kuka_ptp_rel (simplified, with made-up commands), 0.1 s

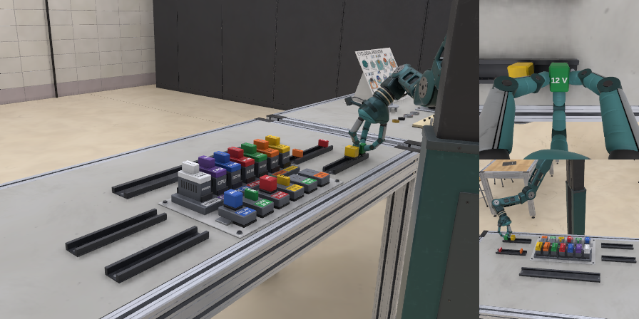R joints -16 31 64 47 -101 72, 505 232 845, 8 20 -98, 61 -78 -11, 19, tips 0 -20 151, 18 10 151, -10 6 148. Torso joints 716. Base. Camera -934 197 1245, 91 28 -31, 30 -95 2

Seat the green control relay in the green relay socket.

PTP_REL {A1 -0.01, A2 -0.16, A3 1.58, A4 0.22, A5 -0.95, A6 1.07}
GRIP(22.0)
SET_thumb({thumb_x 0.0, thumb_y 4.4, thumb_z -4.0})
SET_index({index_x -4.0, index_y -2.5, index_z -6.9})
SET_middle({middle_x 3.9, middle_y -2.5, middle_z -5.9})
